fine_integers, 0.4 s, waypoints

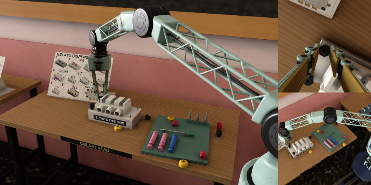R 935 -579 111, 1 0 -100, -94 -33 0, 28. Base. Camera 206 712 765, 32 -86 -40, -93 -36 2
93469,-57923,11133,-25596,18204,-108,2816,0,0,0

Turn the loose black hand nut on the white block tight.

93526,-58045,11135,-27516,15202,34,4318,6,2,1
